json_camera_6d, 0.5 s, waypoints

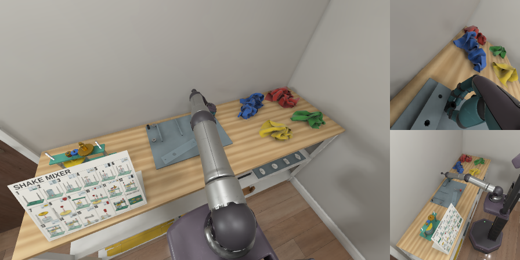R 97 -112 1140, -4 58 81, 93 -27 24, 10, tips 15 35 124, 24 60 126, 6 60 125, -10 40 64, -21 39 58. Base. Camera 833, 0 -66 -75
{"arm": {"position": [0.097, -0.112, 1.140], "rotation": [-0.361, -0.769, 0.528, 0.932, -0.273, 0.239], "gripper": 0.010, "thumb": [0.015, 0.035, 0.124], "index": [0.024, 0.060, 0.126], "middle": [0.006, 0.060, 0.125], "ring": [-0.010, 0.040, 0.064], "little": [-0.021, 0.039, 0.058]}, "base": [0.000, 0.000, 0.000]}

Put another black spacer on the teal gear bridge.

{"arm": {"position": [0.097, -0.124, 1.127], "rotation": [-0.361, -0.769, 0.527, 0.932, -0.273, 0.240], "gripper": 0.000, "thumb": [0.016, 0.042, 0.122], "index": [0.023, 0.056, 0.125], "middle": [0.006, 0.057, 0.124], "ring": [-0.010, 0.041, 0.059], "little": [-0.021, 0.040, 0.054]}, "base": [0.000, 0.000, 0.000]}
